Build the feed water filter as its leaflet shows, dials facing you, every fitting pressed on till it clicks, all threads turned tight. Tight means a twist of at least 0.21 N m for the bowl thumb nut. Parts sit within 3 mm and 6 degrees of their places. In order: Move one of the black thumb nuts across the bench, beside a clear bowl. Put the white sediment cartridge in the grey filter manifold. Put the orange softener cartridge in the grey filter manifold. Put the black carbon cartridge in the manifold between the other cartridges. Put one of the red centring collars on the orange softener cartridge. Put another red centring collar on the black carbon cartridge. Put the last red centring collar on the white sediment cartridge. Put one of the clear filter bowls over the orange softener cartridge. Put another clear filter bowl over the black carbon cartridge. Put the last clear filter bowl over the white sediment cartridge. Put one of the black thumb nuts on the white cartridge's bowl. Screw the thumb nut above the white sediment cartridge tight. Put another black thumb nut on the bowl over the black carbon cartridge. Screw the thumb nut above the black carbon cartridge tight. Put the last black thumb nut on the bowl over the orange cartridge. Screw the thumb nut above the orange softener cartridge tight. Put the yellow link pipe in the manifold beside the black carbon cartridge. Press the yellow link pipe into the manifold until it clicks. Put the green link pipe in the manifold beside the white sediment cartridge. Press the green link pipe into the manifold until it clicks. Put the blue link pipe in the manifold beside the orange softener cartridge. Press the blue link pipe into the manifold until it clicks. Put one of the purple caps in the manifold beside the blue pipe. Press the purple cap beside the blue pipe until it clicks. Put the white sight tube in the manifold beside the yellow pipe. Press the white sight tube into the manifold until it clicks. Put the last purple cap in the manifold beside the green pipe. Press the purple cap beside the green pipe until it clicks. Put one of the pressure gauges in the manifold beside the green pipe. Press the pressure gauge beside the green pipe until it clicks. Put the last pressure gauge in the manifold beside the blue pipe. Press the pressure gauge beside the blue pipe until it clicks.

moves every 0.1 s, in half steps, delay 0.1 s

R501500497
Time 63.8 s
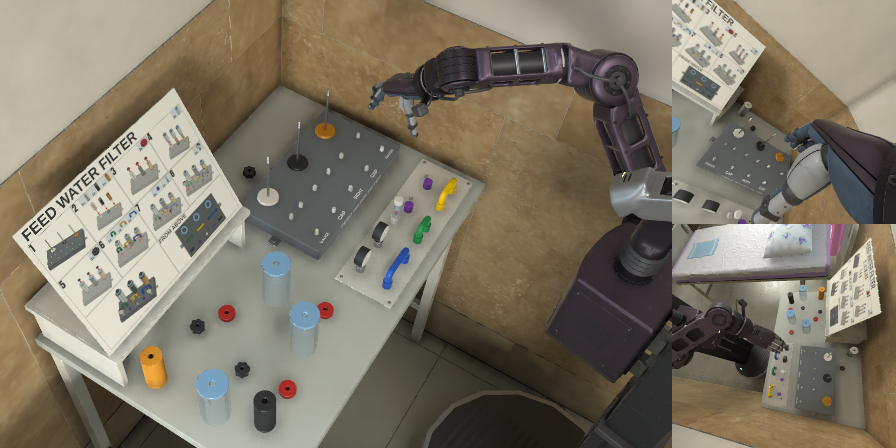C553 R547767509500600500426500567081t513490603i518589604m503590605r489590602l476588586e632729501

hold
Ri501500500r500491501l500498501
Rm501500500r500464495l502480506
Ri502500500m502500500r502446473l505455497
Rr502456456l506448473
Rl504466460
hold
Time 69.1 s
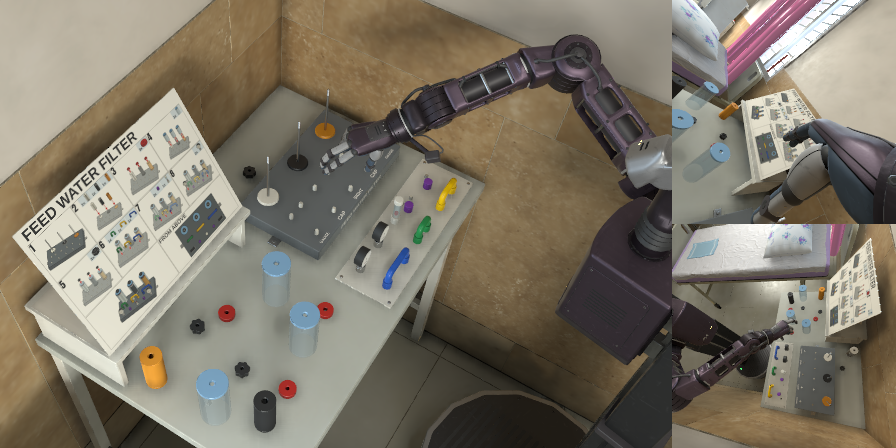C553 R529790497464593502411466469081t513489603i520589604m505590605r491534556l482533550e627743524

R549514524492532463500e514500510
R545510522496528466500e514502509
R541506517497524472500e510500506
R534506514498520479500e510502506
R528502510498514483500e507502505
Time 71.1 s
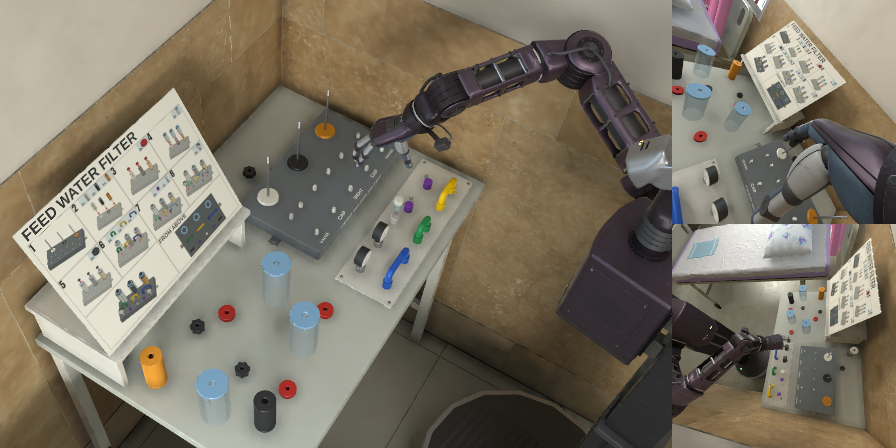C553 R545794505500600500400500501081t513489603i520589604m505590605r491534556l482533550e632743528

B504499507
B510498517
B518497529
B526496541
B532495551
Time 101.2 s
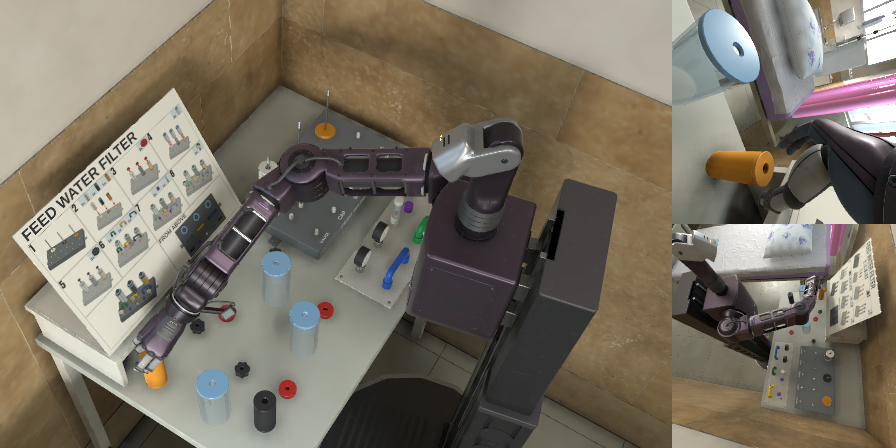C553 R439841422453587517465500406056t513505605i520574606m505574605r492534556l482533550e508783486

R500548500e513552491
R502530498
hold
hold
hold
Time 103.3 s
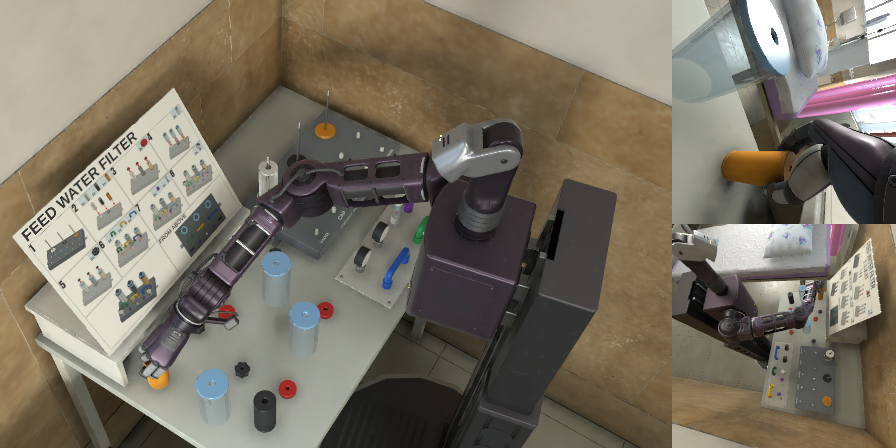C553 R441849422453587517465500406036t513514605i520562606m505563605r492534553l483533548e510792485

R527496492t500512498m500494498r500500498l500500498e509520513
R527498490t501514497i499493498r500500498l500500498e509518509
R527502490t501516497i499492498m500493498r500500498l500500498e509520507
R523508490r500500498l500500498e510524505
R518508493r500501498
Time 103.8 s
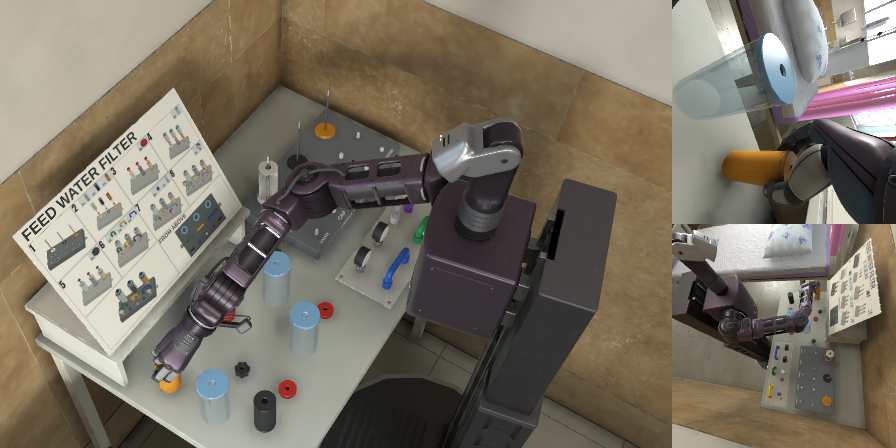C553 R448849420453587518465500406036t513514604i520562605m505563605r492533550l483533545e512798488

Rl500501499
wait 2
Rt500516497r499501499l500501499
hold
R502500500
hold
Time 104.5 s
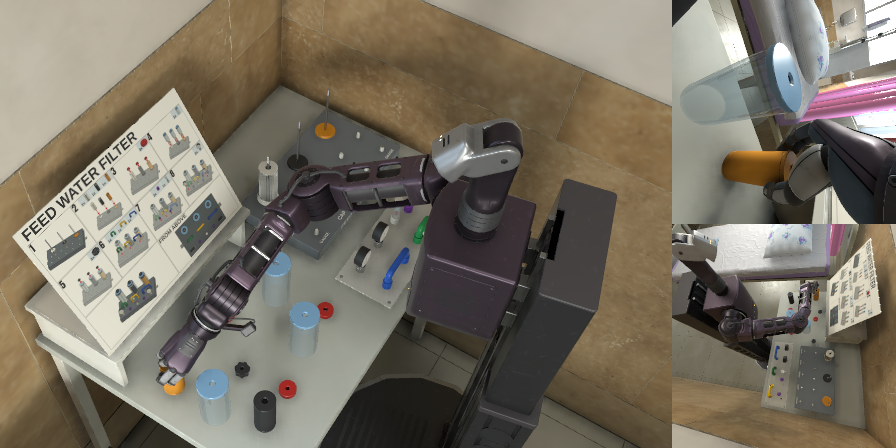C553 R448849419453587517465500406036t513515604i520562605m505563605r491535547l482535543e513799488

R504500500
hold
R502500500
hold
Rt501508499i500496499m500496499
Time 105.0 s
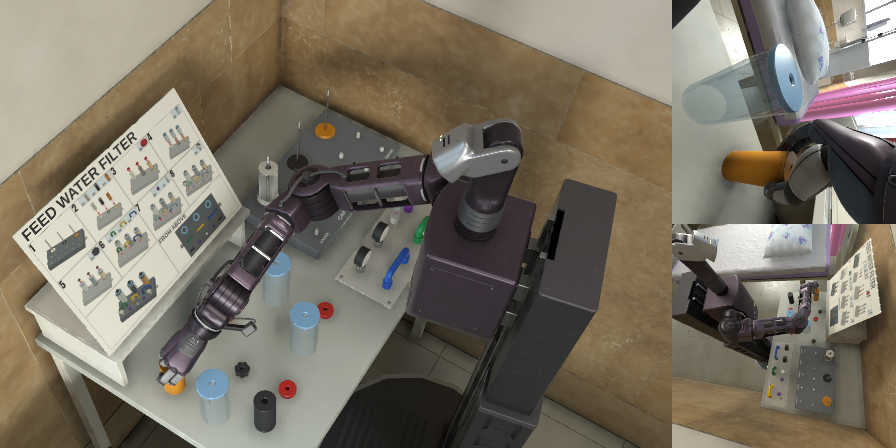C553 R449850420453587517465500406035t512515604i520562605m505563605r491535547l482535543e513800488

Rt501500500i500500501m500499500
Rt500498500i500502500m500502500
Rt500496500i500504500m500504500
Rt500491500i500511500m500511500r500500501l500500501
Rl500499504
Rt500495500i500506500m500506500r500499505
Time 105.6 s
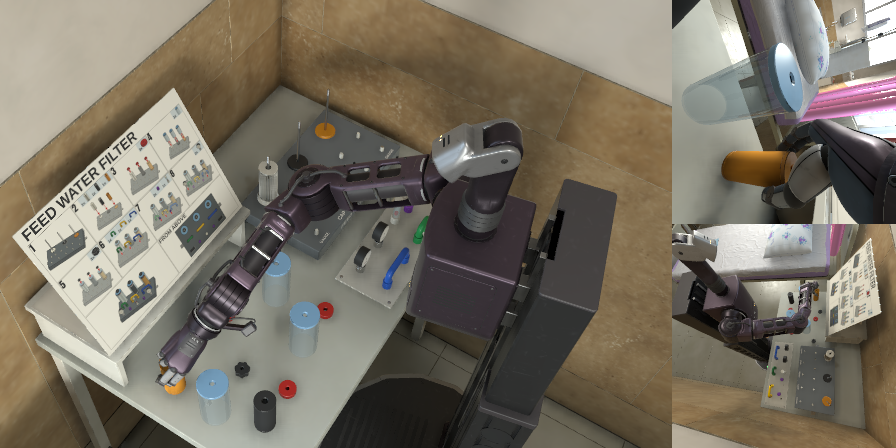C553 R449850420453587517465500406050t512508605i520570606m505570605r491535548l482535543e513800488

Rr500499504l500499502
Rl501498503
Rr500500502
R500498500498500494500l501499502
R498496500493502480500m501500500r500500502l500500501
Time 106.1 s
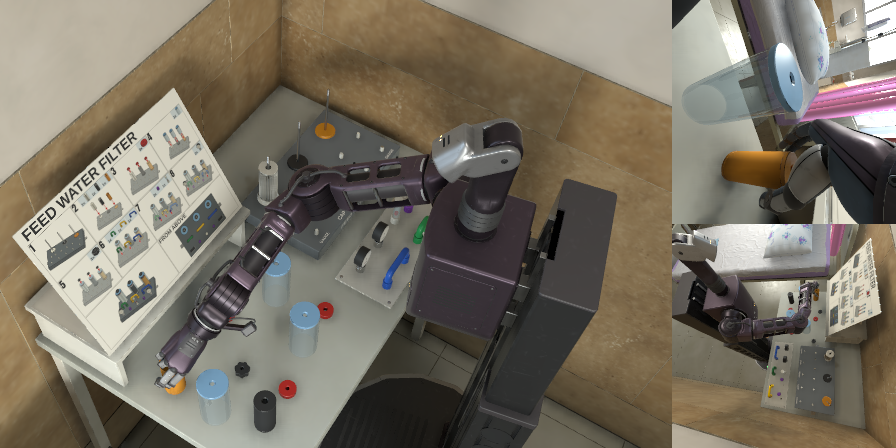C553 R449850420454587517465500406056t512505604i520573606m505574605r492534553l482532548e513800488

R496494500490502471500r500500502
R494494500488500467500l500501501
R494496502487500465500
R496496500487500465500r500500501
R496498500487500465500
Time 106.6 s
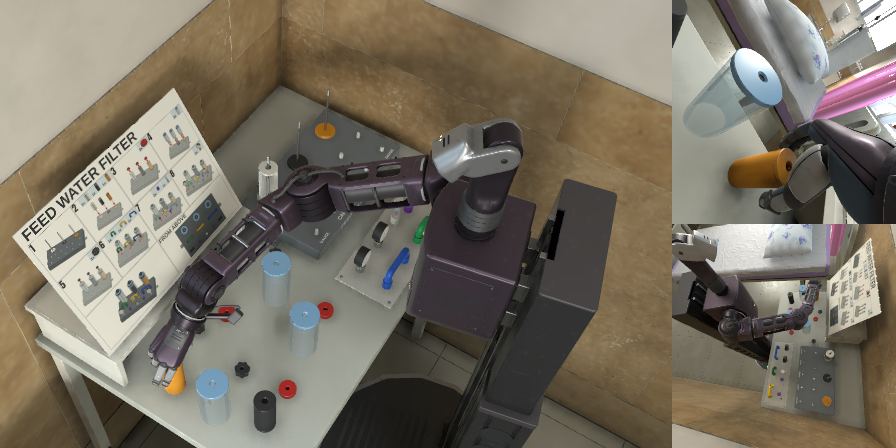C553 R448849420478597509464500407056t512505604i520573605m506574605r492534555l482533550e511796485

R496498500485500465500
R498498500488500473500
hold
R502500498500500496500
hold
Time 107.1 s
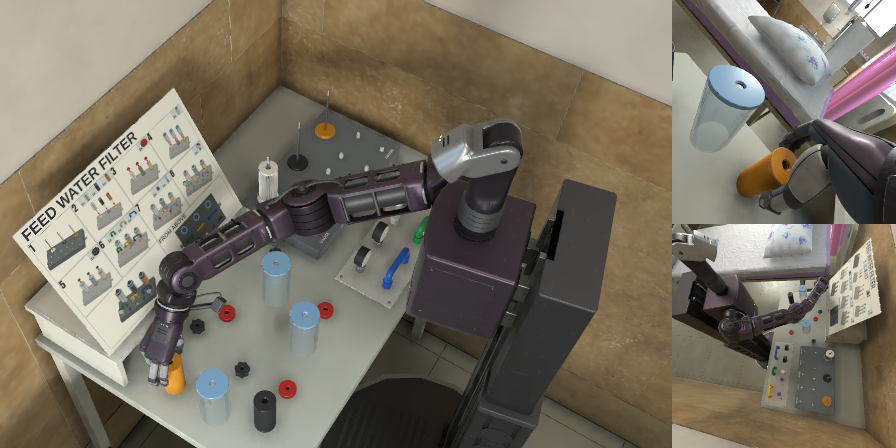C553 R448849420500600500464500407056t512505604i520573605m506574605r492534555l482533550e510795476

hold
Rt500505500i500496500m500495500
hold
Rt500505500i500496500m500495500
Rt500505500i500495500m500495500
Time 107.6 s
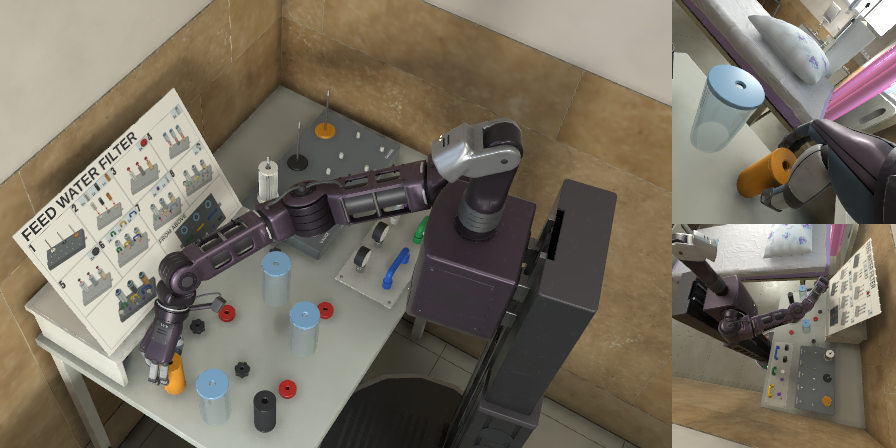C553 R448849420500600501464500407049t512508604i520570605m506569605r492534555l482533550e510795475

Rt500504500i500495500m500495500
Rt500504500i500495500m500495500
Rt500504500i500495500m500495500
Rt500504500i500494500m500495500
Rt500499500i500494500m499500500
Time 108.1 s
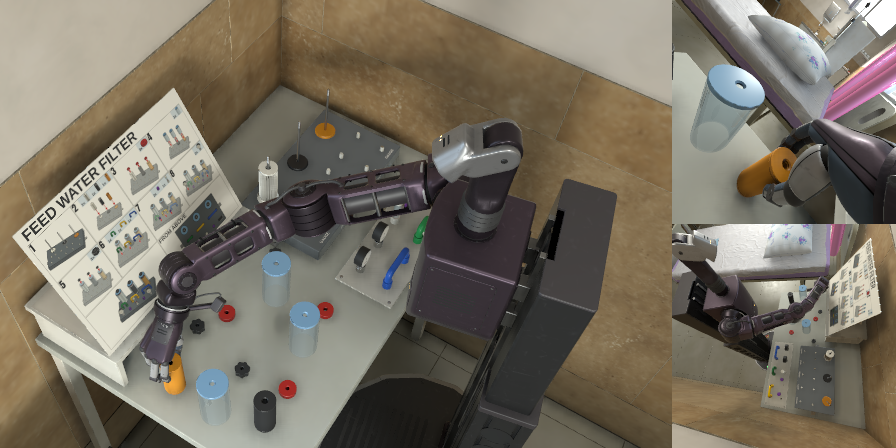C553 R448849420500600501464500407038t512513605i520563606m506563605r492534555l482533550e510795475

Rt501503500i500498500m500499500
Rt501511499i499497499m500496499r500500499l500500499
Rt502517497i499495498m500493498r500500497l501500498
R502496502t501513498i499495499m500495499
R509478513500504500500t501513498i499493499m500493498l501500498e495484540
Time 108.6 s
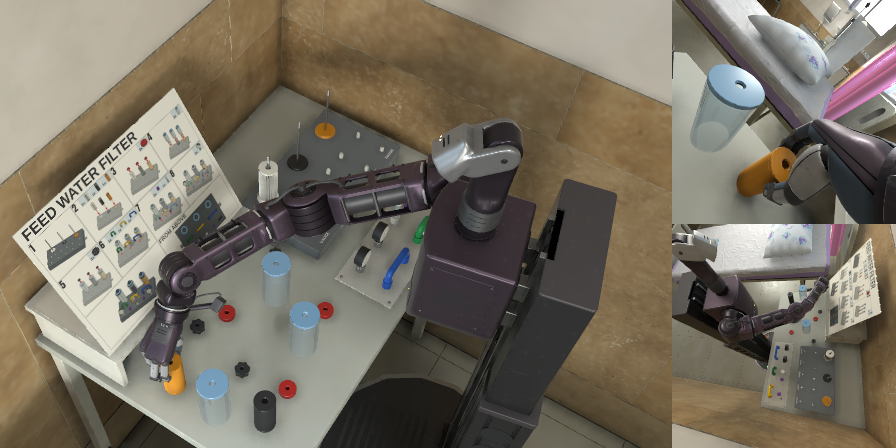C553 R448849420500600501464500407035t513514605i520562605m505562605r492534553l482533548e510795475

R516456529500510500500i499492499r500500498l500500498e495472575
R530438550500518500500t500513498m500492498r500500498
R537426564498524500500t501515497i499491498r500500498l500500498
R541420573498526500500t501517496i499490498m500491497r500500498
R541418573500526500500t501518496r500500498l500501498
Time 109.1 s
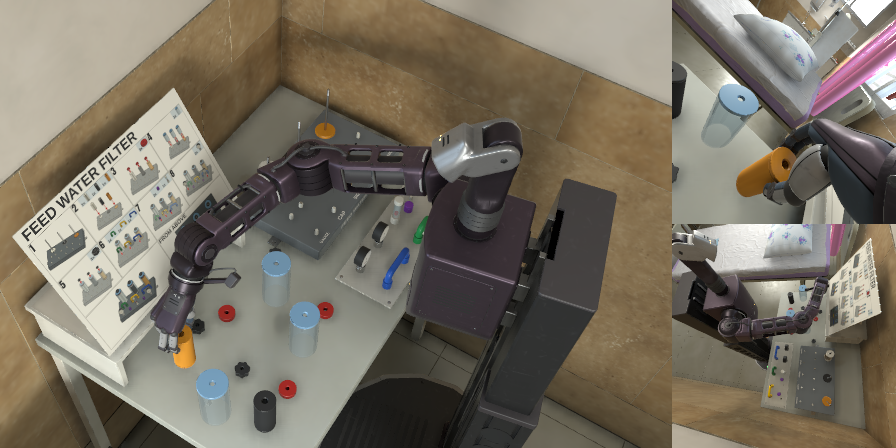C553 R453836431499600500452500412035t513514605i520562605m505561605r492534551l482533546e511789495

R541418573500526498500r500500498
R539418573500528498500r500501498l500501498
R539420573500528498500
R537422570502526500500
R532432560502522500500
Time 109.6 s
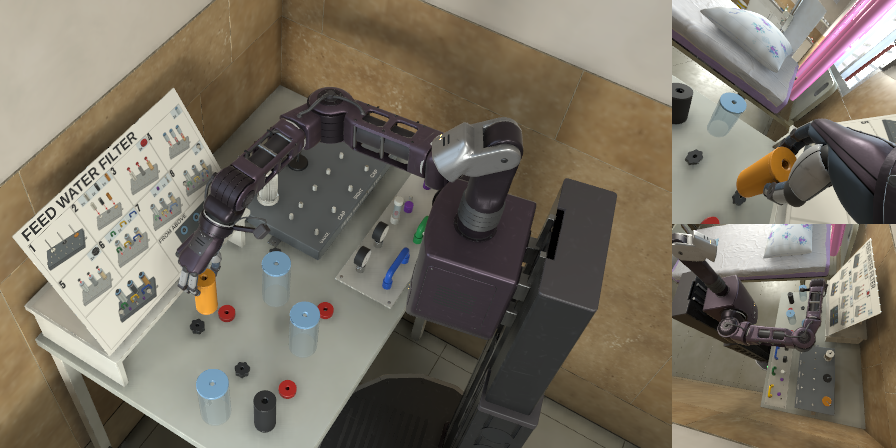C553 R463816450499600500433499426035t512514604i520561605m506561605r492534548l482534543e519777518

R525446544500516500500r500501499l500501500
R514470523500508498500
hold
hold
R500498496
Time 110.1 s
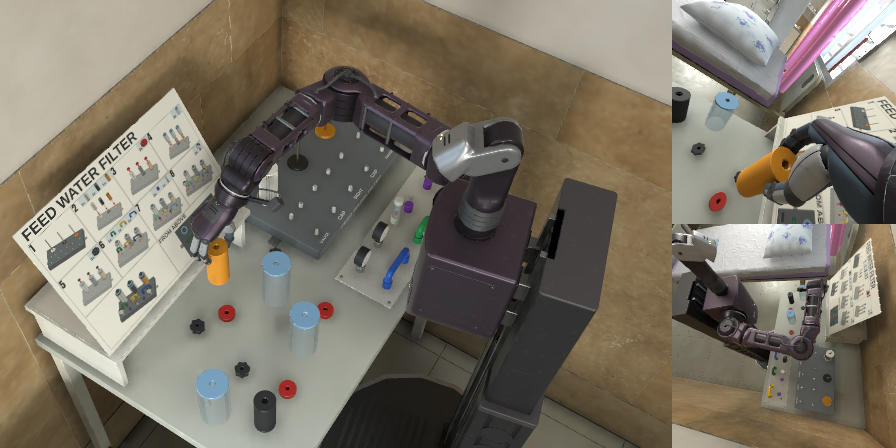C553 R468808458500600500426500433035t512514604i520561605m506561605r492535547l482535543e525771527

hold
hold
B499500499
B492505490
B480513474
B467522457
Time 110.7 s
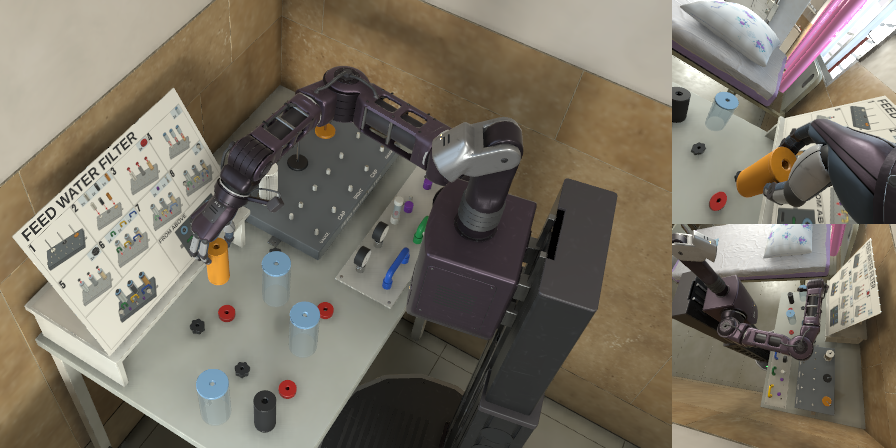C553 R468808459500600500425500433035t512514604i520561605m506561605r492535547l482535543e526771526

B459527448
B457529445
B463525452
R495504503500502500500 B474517466
B488508484
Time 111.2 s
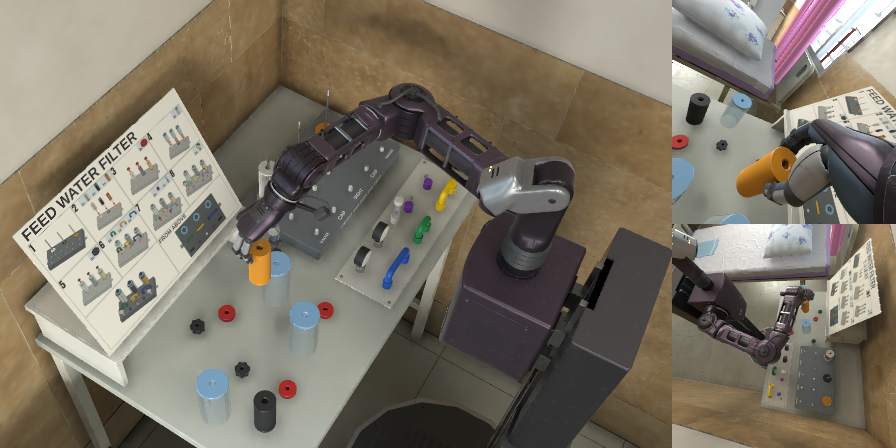C553 R489807458500600501415500447035t512514604i520561605m506561605r492535547l482535543e557771516

hold
R493502506
hold
hold
hold
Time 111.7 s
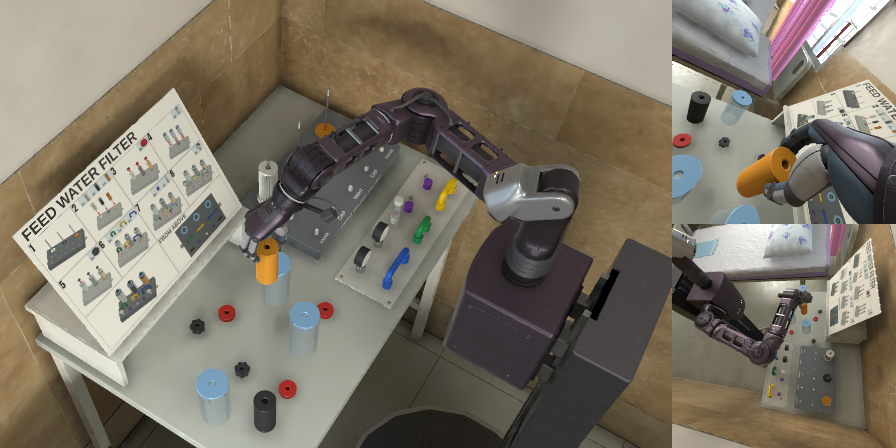C553 R491808460500600500413500450035t512514604i520561605m506561605r492535547l482535543e561771514

hold
hold
R505498526500508500500
R514494554500518500500
R522492583500528500500
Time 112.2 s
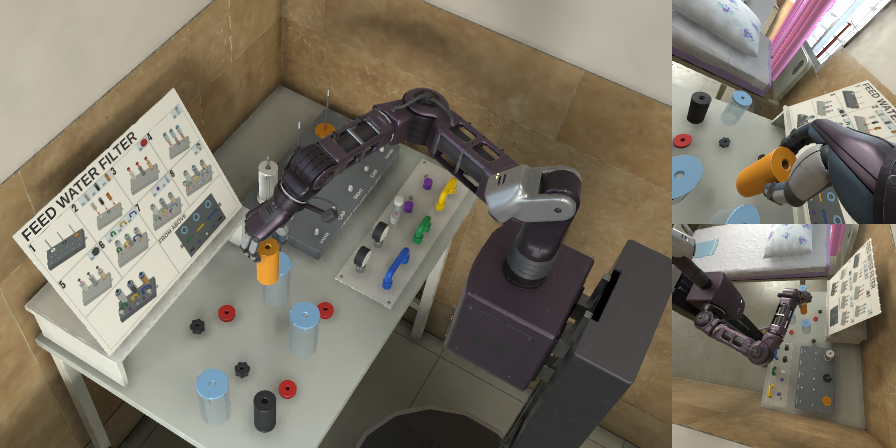C553 R491808461500600500412500452035t512514604i520561605m506561605r492535547l482535543e562771515

R525490601500532500500
R526490609500534500500
R525490614502536499500
R524490612502536499500e562488528
R526490609500536500500
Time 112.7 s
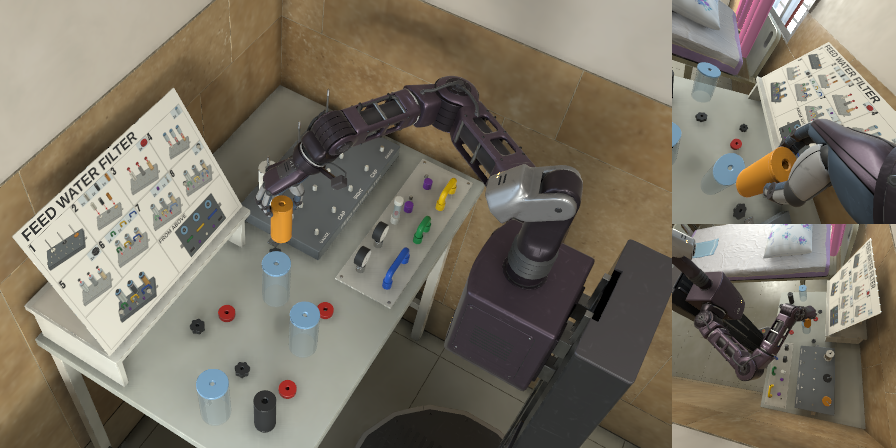C553 R497806486500600500403500478035t512514604i520561605m506561605r492535547l482535543e578771524

R526490611500536500500
R526490611502536499500
R524490612502536499500
R524490612500536500500
R526490611500536500500
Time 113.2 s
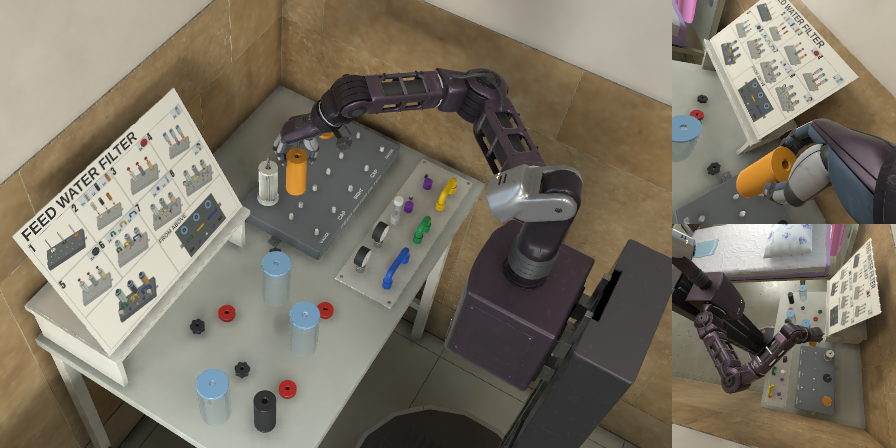C553 R504803515500600500400500509035t512514604i520561605m506561605r492535547l482535543e591770528

R526490611502536499500
R526490609502536499500
R524490610502536499500
R524490612500536500500
R524490612500536500500
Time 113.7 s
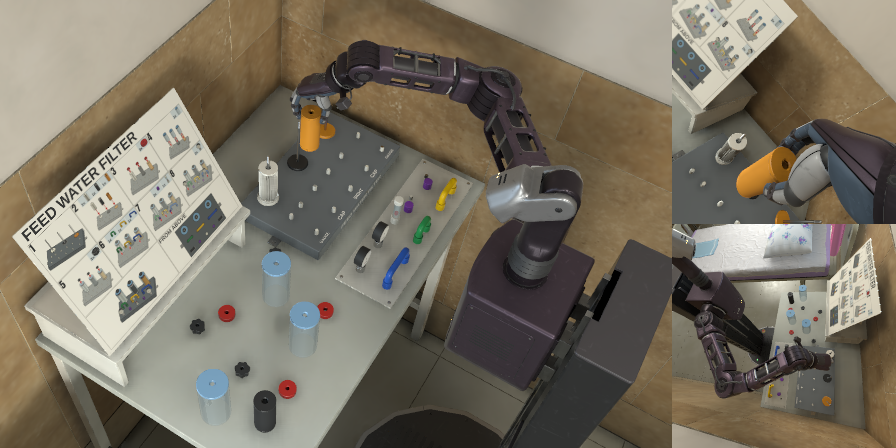C553 R510802544500600500408500540035t512514604i520561605m506561605r492535547l482535543e597769530

R526490609502536499500
R526490611502536501500
R524492610502536501500
R523496606502534499500
R519502586502528499500e455482488
